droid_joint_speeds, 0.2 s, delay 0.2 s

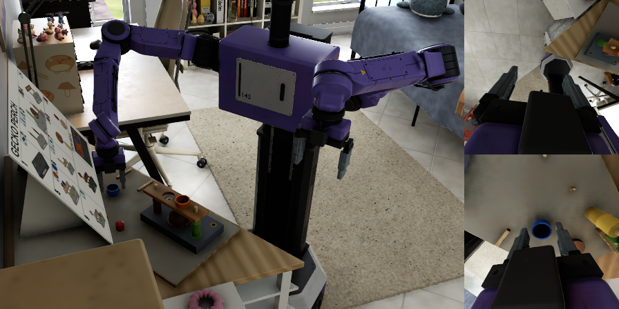R joints 115 60 42 104 -65 -72 12, 508 -332 47, 0 0 -100, 71 -71 0, 56. L joints 158 52 39 100 -15 -116 69, 491 310 367, -3 0 -100, -1 -100 0, 94. Torso joints 756. Base. Camera 1389 582 1006, -72 -40 -56, -51 86 3

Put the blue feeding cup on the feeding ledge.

[0.00, 0.00, 0.00, -0.01, 0.00, 0.00, -0.01, 0.41, -0.01, -0.01, 0.00, -0.01, 0.00, 0.00, 0.00, 0.00, 0.000, 0.000, 0.000, 0.00]
